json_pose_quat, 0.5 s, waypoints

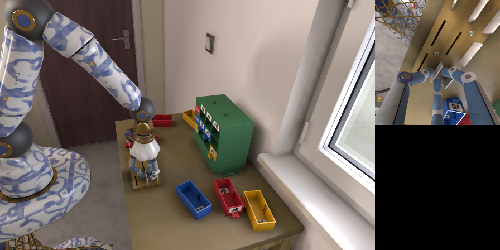R 422 -49 41, 0 1 -100, 100 1 0, 18, tips 0 -17 146, 15 9 146, -15 9 147. Base. Camera 347 -651 619, 28 80 -53, 95 -31 4
{"arm": {"position": [0.422, -0.049, 0.041], "rotation": [0.004, -0.705, -0.709, -0.005], "gripper": 0.018, "thumb": [0.000, -0.017, 0.146], "index": [0.015, 0.009, 0.146], "middle": [-0.015, 0.009, 0.147]}, "base": [0.000, 0.000, 0.000]}

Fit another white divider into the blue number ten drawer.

{"arm": {"position": [0.422, -0.049, 0.039], "rotation": [0.003, -0.705, -0.709, -0.008], "gripper": 0.003, "thumb": [0.000, -0.008, 0.147], "index": [0.008, 0.004, 0.146], "middle": [-0.008, 0.004, 0.147]}, "base": [0.000, 0.000, 0.001]}
